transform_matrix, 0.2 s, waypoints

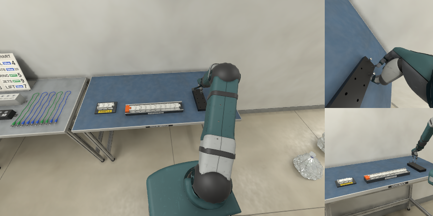R 702 -278 969, 5 -23 -97, 98 -16 8, 19, tips 15 23 125, 15 71 125, 6 44 74. Base. Camera 14 158 1713, 60 -12 -79, -19 -98 0
matrix: 0.173 0.984 0.046 0.702 0.961 -0.158 -0.226 -0.278 -0.215 0.083 -0.973 0.969; gripper: 0.019; thumb: 0.015 0.023 0.125; index: 0.015 0.071 0.125; middle: 0.006 0.044 0.074
base: 0.000 0.000 0.000

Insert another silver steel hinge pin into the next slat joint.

matrix: 0.423 0.901 0.101 0.712 0.906 -0.417 -0.078 -0.309 -0.028 0.125 -0.992 0.954; middle: 0.006 0.043 0.074
